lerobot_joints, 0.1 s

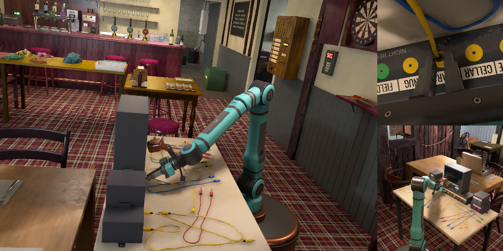R joints -27 3 119 -76 31 96, 748 221 44, 81 -15 -57, 18 98 0, 12. Camera 1055 1528 767, -32 -89 -32, -95 30 12
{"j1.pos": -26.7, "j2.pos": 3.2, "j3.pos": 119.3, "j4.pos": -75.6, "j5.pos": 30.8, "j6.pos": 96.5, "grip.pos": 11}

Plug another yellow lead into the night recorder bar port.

{"j1.pos": -26.7, "j2.pos": 3.0, "j3.pos": 119.4, "j4.pos": -75.4, "j5.pos": 30.9, "j6.pos": 96.3, "grip.pos": 28}
